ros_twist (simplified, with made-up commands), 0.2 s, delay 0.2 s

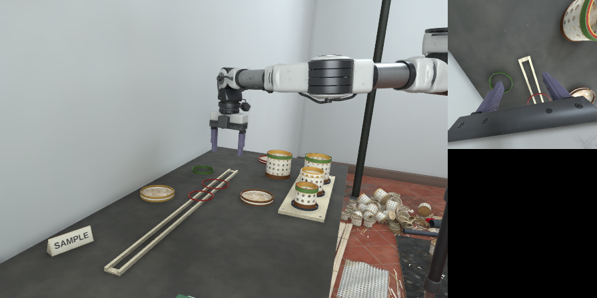R 805 49 80, 0 0 -100, -100 9 0, 81. Base. Camera 434 1045 357, 35 -90 -25, -93 -37 5

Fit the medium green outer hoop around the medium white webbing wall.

twist: {linear: {x: 0.102, y: 0.022, z: -0.075}, angular: {x: 0.00, y: 0.00, z: 0.00}}
gripper: {position: 0.081}
cmd_vel: {linear: {x: 0.000, y: 0.000}, angular: {z: 0.00}}
